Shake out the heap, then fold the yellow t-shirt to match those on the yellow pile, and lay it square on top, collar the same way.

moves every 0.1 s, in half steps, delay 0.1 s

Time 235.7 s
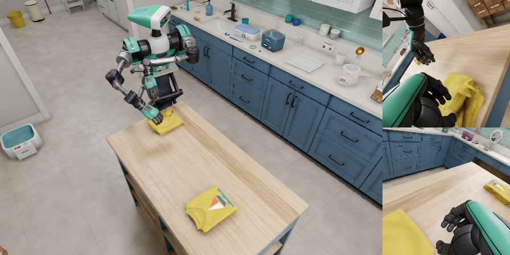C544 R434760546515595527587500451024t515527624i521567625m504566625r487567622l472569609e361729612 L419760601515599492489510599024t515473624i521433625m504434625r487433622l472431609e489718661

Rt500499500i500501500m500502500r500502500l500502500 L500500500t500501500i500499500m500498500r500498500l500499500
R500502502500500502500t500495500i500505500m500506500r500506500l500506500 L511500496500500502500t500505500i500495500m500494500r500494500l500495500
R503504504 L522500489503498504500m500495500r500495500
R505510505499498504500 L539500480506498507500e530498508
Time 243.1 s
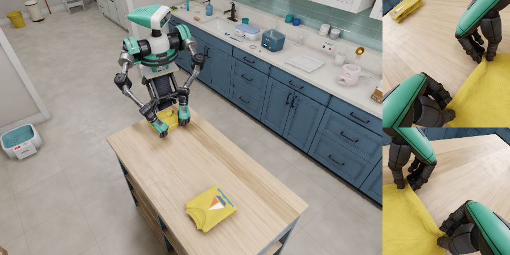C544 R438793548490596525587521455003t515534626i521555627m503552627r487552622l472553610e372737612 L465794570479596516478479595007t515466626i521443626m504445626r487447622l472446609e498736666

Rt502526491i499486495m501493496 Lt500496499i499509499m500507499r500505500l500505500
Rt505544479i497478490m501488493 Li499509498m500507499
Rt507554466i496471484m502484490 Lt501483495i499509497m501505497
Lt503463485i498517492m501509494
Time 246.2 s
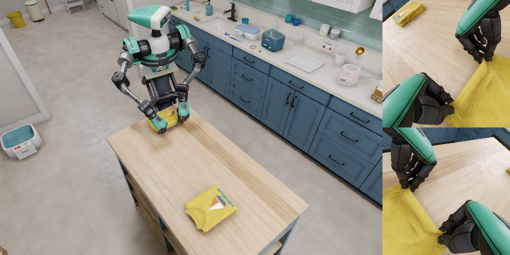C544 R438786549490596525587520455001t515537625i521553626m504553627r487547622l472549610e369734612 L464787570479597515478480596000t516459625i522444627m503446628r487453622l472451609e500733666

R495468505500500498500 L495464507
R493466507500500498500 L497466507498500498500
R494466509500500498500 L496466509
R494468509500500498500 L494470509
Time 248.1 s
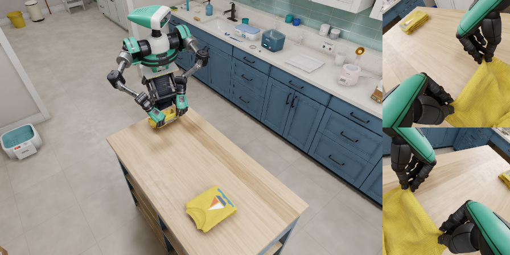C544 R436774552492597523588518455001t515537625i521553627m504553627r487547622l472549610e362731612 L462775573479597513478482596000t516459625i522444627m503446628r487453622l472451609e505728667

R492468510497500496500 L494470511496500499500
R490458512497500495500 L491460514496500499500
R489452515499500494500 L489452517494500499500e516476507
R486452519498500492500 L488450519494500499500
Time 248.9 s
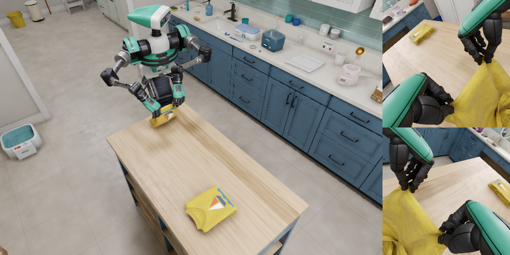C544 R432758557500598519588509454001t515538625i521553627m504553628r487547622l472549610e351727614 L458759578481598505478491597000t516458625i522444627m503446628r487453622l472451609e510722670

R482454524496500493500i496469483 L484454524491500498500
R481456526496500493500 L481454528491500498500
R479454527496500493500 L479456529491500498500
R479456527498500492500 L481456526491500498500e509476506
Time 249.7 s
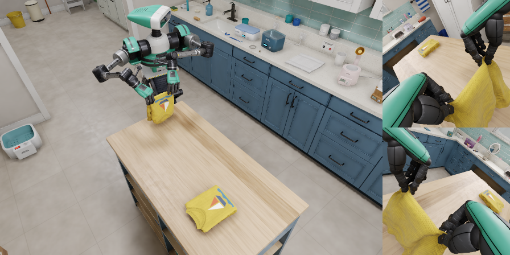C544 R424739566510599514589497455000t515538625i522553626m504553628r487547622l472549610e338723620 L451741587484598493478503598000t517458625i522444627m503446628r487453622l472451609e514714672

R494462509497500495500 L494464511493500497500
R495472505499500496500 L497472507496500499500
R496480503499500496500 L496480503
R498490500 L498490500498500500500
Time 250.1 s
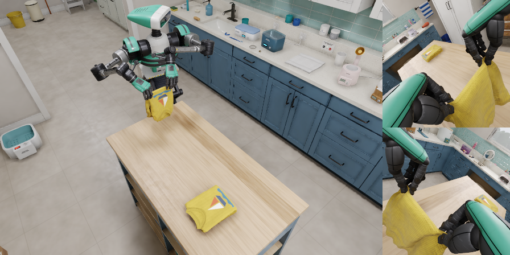C544 R423732568515598512589492454000t515538625i522553626m504553628r487547622l472549610e335721621 L450733589485598489478508597000t517458624i522444627m503446628r487453622l472451609e515711673

hold
hold
hold
L500498502
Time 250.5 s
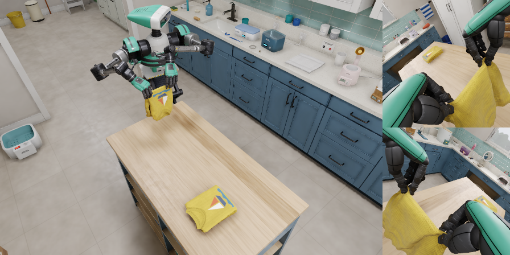C544 R423731568516598511589491454000t515538625i522553626m504553628r487547622l472549610e335721621 L449732589485598488478509597000t517458624i522444627m503446628r487453622l472451609e514710673

hold
hold
hold
hold
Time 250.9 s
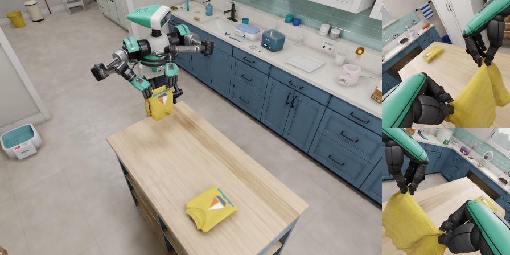C544 R423731568516598511589491454000t515538625i522553626m504553628r487547622l472549610e335721621 L449732589485598488478509597000t517458624i522444627m503446628r487453622l472451609e515710673

hold
hold
R500498502
hold
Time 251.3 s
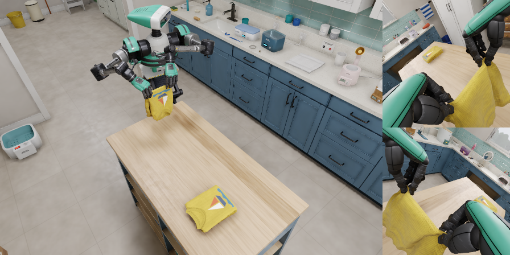C544 R423731568516598511589491454000t515538625i522553626m504553628r487547622l472549610e335721621 L449732589485598488478509597000t517458624i522444627m503446628r487453622l472451609e515710673

hold
hold
hold
hold
hold
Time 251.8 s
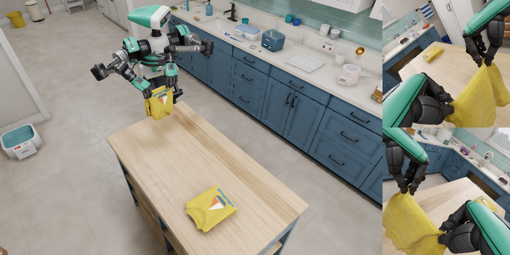C544 R423731568516598511589491454000t515538625i522553626m504553628r487547622l472549610e335721621 L449732589485598488478509597000t517458624i522444627m503446628r487453622l472451609e515710673

hold
hold
hold
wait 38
B500502497
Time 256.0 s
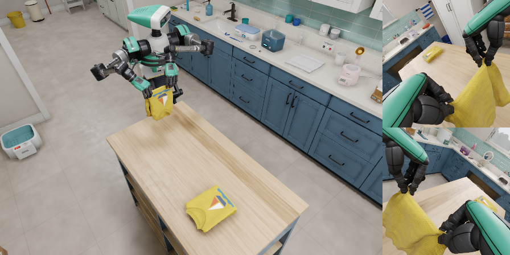C544 R423731568516598511589491454000t515538625i522553626m504553628r487547622l472549610e335721621 L449732589485598488478509597000t517458624i522444627m503446628r487453622l472451609e515710673

B500506490
B500512482
B500517474
B500523466
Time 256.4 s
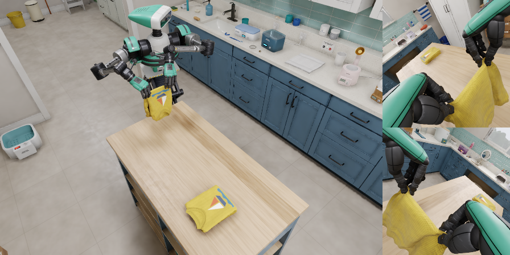C544 R420731569516598511587491451000t515538625i522553626m504553628r487547622l472549610e335721625 L447732590485598489481508598000t517458624i522444627m503446628r487453622l472451609e515710671

B501527458
B501532451
B502535445
L502500500 B502540439
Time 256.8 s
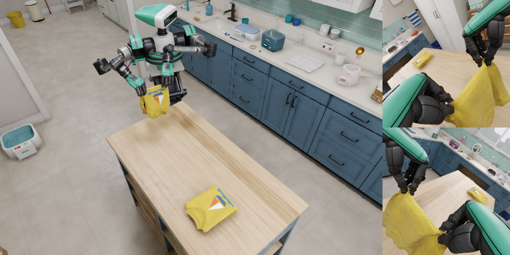C544 R412731575517598509580491441000t515538625i522553626m504553628r487547622l472549610e334721639 L442732592483598491494509599000t517458624i522444627m503446628r487453622l472451609e519710665

B503543433
B502547428
B503549424
B503552420
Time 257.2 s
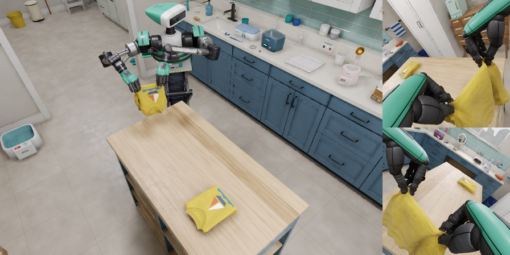C544 R402731586519598505567491427000t515538625i522553626m504553628r487547622l472549610e337721663 L434732596482598494513509599000t517458624i522444627m503447627r487453622l472451609e524710653

B504554416
Ri496470484 B504556414
B504556412
B504557412
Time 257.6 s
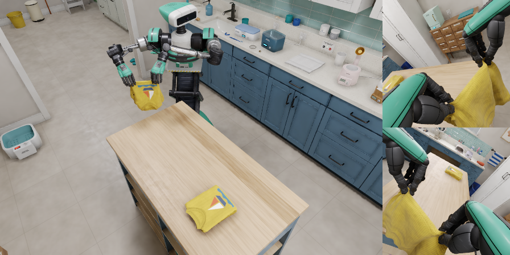C544 R392730601520598500548491413000t514538625i522553626m503554628r487547622l472549610e348721691 L426732604481598498536509593000t518458624i522444627m503448627r487453622l472451609e527710638

Rt509551467 B504557411
B504557412
B504556413
B504555416
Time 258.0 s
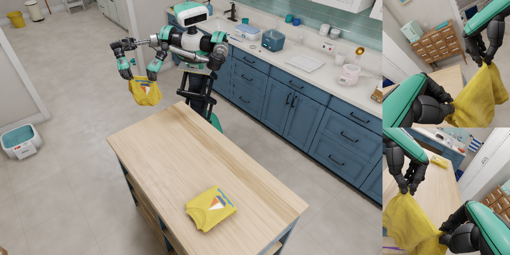C544 R386730620519598496524491403000t513538625i522553626m503555628r487547622l472549610e365721717 L419732614481598503558509581000t518458624i522444627m503449627r487453622l472451609e525710622

B504553418
B503550422
B503547426
B503544431
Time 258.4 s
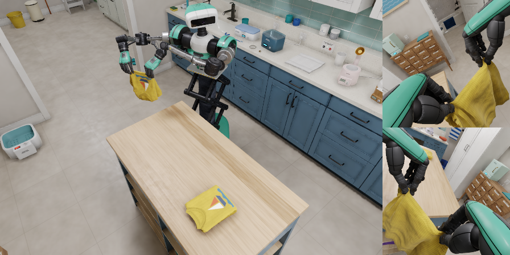C544 R385730637517598491502491400000t512539625i522552626m503555628r487547622l472549610e387721737 L416732623482598508575509565000t518457624i522444627m503450626r487453622l472451609e521710607

B502541437
B501537443
B501533449
B501528456
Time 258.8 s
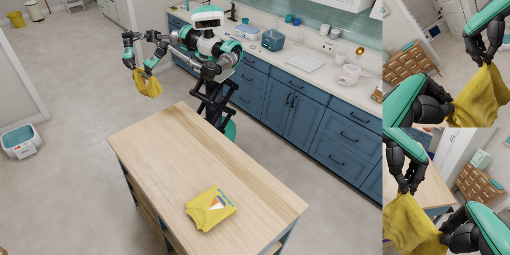C544 R386730650516598489484491402000t512539625i521552626m503555629r487547622l472549610e407721749 L414732631484598511586509551000t518457624i522444627m503450626r487453622l472451609e514710596

B501524463
B500519471
B500514479
B500508488
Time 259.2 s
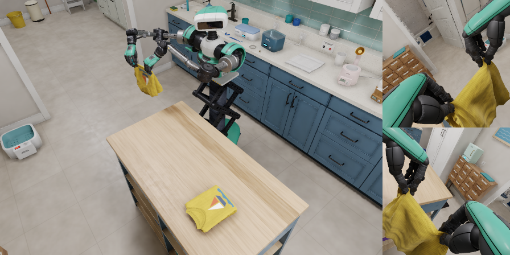C544 R388731657514598487474491404000t512539625i521552626m503555629r487547622l472549610e420721754 L414732636485598512590509542000t518457624i522444627m503450626r487453622l472451609e510710590

B500504495
B500503499
B500507500
B500514500
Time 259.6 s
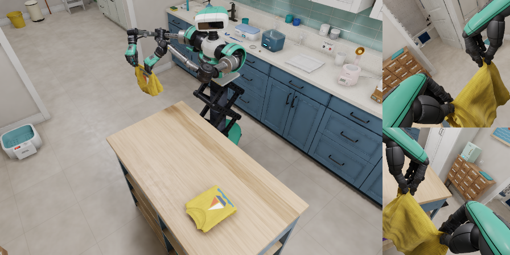C544 R388731658514598487473491404000t512539625i521552626m503555629r487547622l472549610e423721755 L414732637485598512591509541000t518457624i522444627m503450626r487453622l472451609e509710589

B500521500
B501526500
B501531500
B501537500
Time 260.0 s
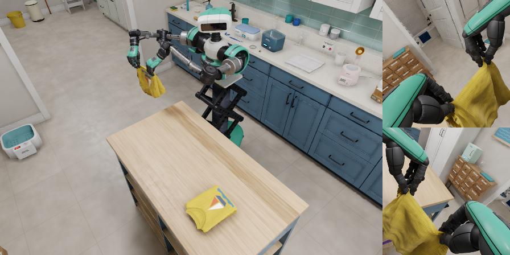C544 R394730651514598487473491404000t512539625i521552626m503555629r487547622l472549610e428721749 L420732629485598512591509541000t518457624i522444627m503450626r487453622l472451609e513710583

B501542500
B501546500
B501550500
B501555500
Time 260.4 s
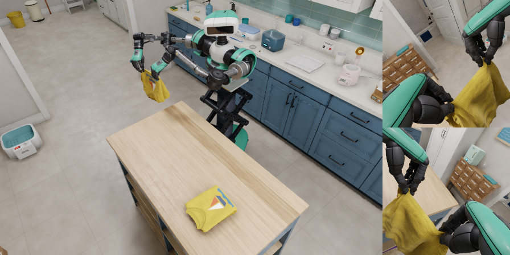C544 R404731637514598487473491404000t512539625i521552626m503555629r487547622l472549610e438721736 L430732615485598512591509541000t518457624i522444627m503450626r487453622l472451609e523710570

B501559500
B501563500
B501566500
B501569500
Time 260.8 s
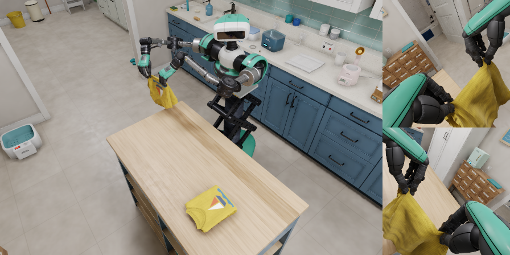C544 R419731617514598487473491404000t512539625i521552626m503555629r487547622l472549610e452721716 L445732596485598512591509541000t518457624i522444627m503450626r487453622l472451609e537710551

B501571500
B501572500
B501574500
B501575501
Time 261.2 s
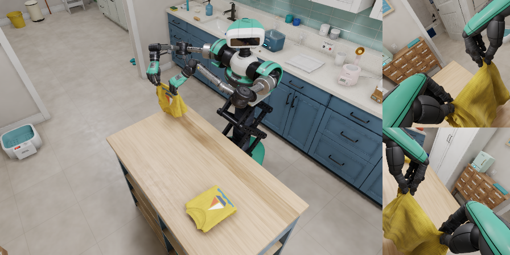C544 R437731594514598487473491404000t512539625i521552626m503555629r487547622l472549610e469721693 L463732572485598512591509541000t518457624i522444627m503450626r487453622l472451609e555710527

B502576500
B502576500
B502576500
B501576501
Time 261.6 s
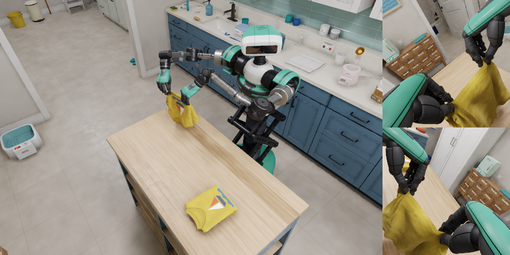C544 R455731568514598487473491404000t512539625i521552626m503555629r487547622l472549610e488721668 L481732547485598512591509541000t518457624i522444627m503450626r487453622l472451609e573710502

B501574500
B501572500
B501570500
B501568500
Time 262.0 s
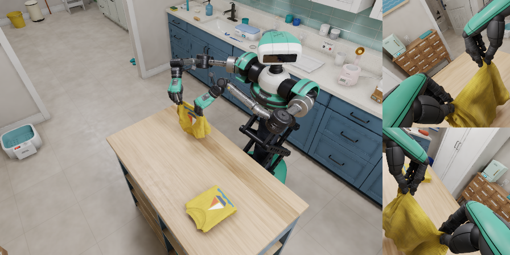C544 R474730544514598487473491404000t512539625i521552626m503555629r487547622l472549610e506721644 L500732522485598513591509541000t518457624i522444627m503450626r487453622l472451609e592710478

B501565500
B501562500
B501558500
B501554500
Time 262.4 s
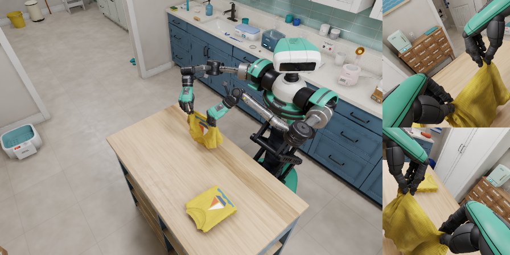C544 R489730523514598487473491404000t512539625i521552626m503555629r487547622l472549610e522721622 L515732501485598513591509541000t518457624i522444627m503450626r487453622l472451609e608710456

B501549500
B501545500
B501540500
B501535500
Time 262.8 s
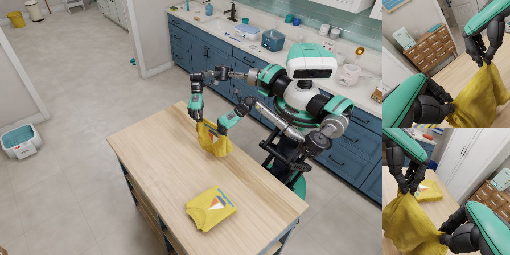C544 R501730507514598487473491404000t512539625i521552626m503555629r487547622l472549610e534721605 L527732485485598513591509541000t518457624i522444627m503450626r487453622l472451609e620710440

B501530500
B500525500
B500519500
B500512500
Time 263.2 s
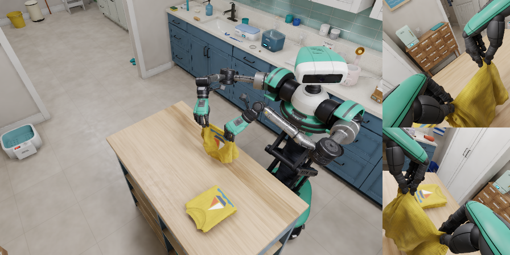C544 R508731497514598487473491404000t512539625i521552626m503555629r487547622l472549610e542721595 L534732475485598513591509541000t518457624i522444627m503450626r487453622l472451609e628710429

B500506500
hold
hold
hold
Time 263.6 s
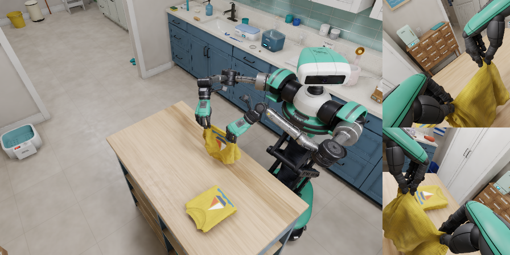C544 R510731496514598487473491404000t512539625i521552626m503555629r487547622l472549610e544721592 L536732474485598513591509541000t518457624i522444627m503450626r487453622l472451609e630710427

hold
hold
hold
hold
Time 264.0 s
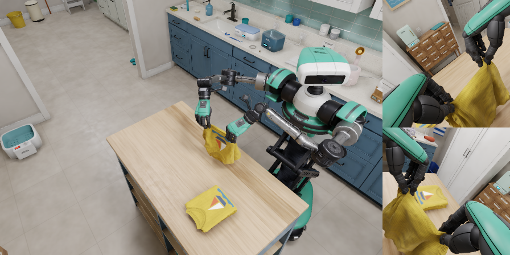C544 R510730496514598487473491404000t512539625i521552626m503555629r487547622l472549610e544721592 L536732474485598512591509541000t518457624i522444627m503450626r487453622l472451609e630710427

hold
hold
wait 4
B501500500
B506503500
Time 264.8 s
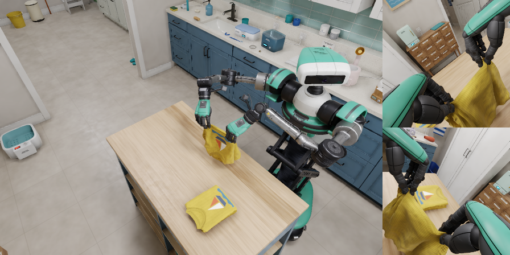C544 R510731496514598487473491404000t512539625i521552626m503555629r487547622l472549610e544721592 L536732474485598512591509541000t518457624i522444627m503450626r487453622l472451609e630710427

B514506500
B520509500
B520509500
B513506500
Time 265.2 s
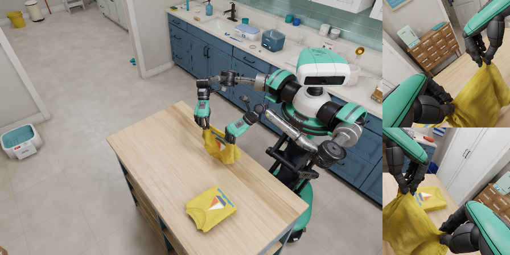C544 R508730492514598486473491404000t512539625i521552626m503555629r487547622l472549610e542721588 L534731470485598512591509541000t518457624i522444627m503450626r487453622l472451609e628710422

hold
hold
hold
hold
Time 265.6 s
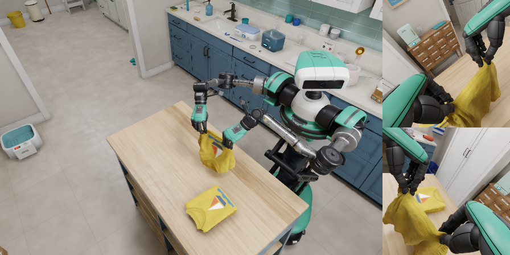C544 R505731488514598487473491404000t512539625i521552626m503555629r487547622l472549610e540721584 L531732466485598513591508541000t518457624i522444627m503450626r487453622l472451609e626710419

hold
hold
hold
hold
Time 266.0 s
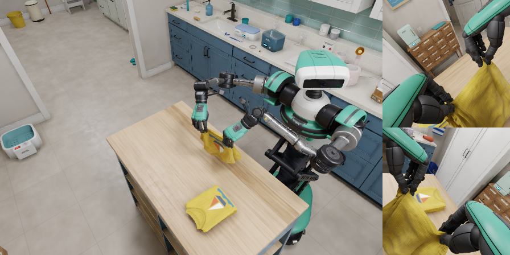C544 R505731488514598487473491404000t512539625i521552626m503555629r487547622l472549610e540721585 L531732466485598513591508541000t518457624i522444627m503450626r487453622l472451609e626710419

hold
hold
hold
hold
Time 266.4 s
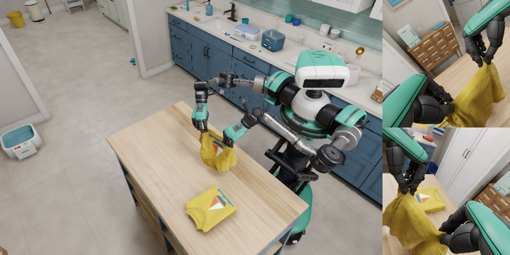C544 R506730488514598487473491404000t512539625i521552626m503555629r487547622l472549610e540721585 L531732467485598512591509541000t518457624i522444627m503450626r487453622l472451609e626710419

hold
hold
hold
hold
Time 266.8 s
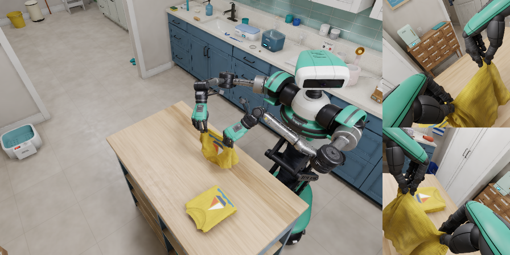C544 R505731488514598487473491404000t512539625i521552626m503555629r487547622l472549610e540721585 L531732466485598512591509541000t518457624i522444627m503450626r487453622l472451609e626710419

hold
hold
hold
hold
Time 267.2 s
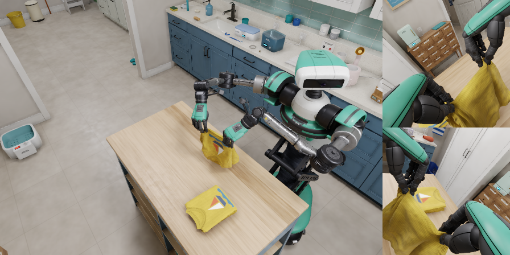C544 R505731488514598487473491404000t512539625i521552626m503555629r487547622l472549610e540721585 L531732466485598512591509541000t518457624i522444627m503450626r487453622l472451609e626710419

hold
hold
hold
hold
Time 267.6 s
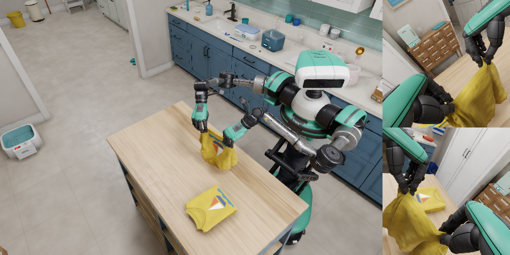C544 R505731488514598487473491404000t512539625i521552626m503555629r487547622l472549610e540721585 L531732466485598512591509541000t518457624i522444627m503450626r487453622l472451609e626710419

hold
hold
hold
hold
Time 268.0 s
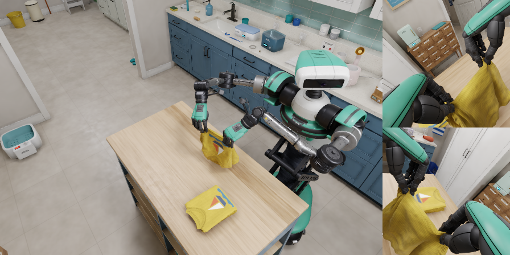C544 R505731488514598487473491404000t512539625i521552626m503555629r487547622l472549610e540721585 L531732466485598512591509541000t518457624i522444627m503450626r487453622l472451609e626710419

hold
hold
R503498495 L501498496
R504496491498502500500 L502496489500502502500
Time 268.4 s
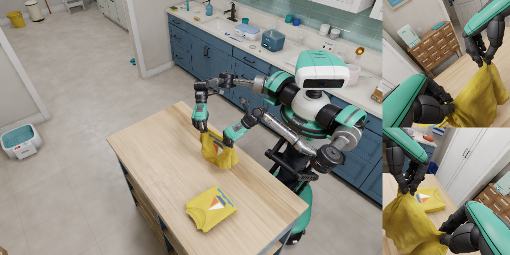C544 R505731488514598487473491404000t512539625i521552626m503555629r487547622l472549610e540721585 L531732466485598512591509541000t518457624i522444627m503450626r487453622l472451609e626710419

R505494485 L505496483498502502500
R507494482496504503500 L506494478498502502500
R508494478496506503500 L505494474499502504500
R509492476496506503500 L505492473499504504500
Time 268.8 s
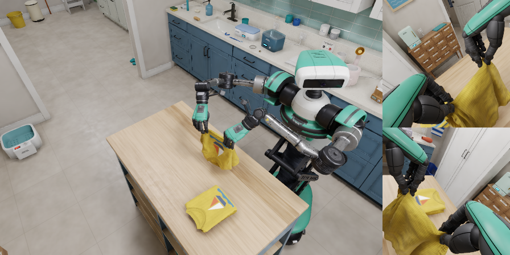C544 R506730485513598485472490405000t512539625i521552626m503555629r487547622l472549610e540721584 L532731463484598512591510540000t518457624i522444627m503450626r487453622l472451609e628711417

R510490469495506503500 L506492468497504505500
R509490465495506503500 L506490462497504505500
R508490462493508504500 L506490458497504507500
R508490458493508504500 L503490454497506507500
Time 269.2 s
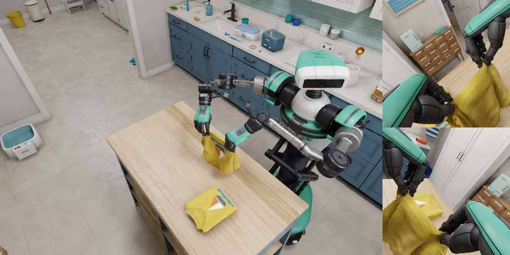C544 R508728479511598481468486406000t512539625i521552626m503556629r487547622l472549610e539721581 L533730457481598511592514537000t518457624i522444627m503450626r487453622l472451609e632712414

R507488454493508504500 L502490451497506507500
R506488452493510504500 L501488447498506509500
R506488448491512506500 L500488443498506509500e532504479
R505490446489512506500 L498488439496506511500e531504481
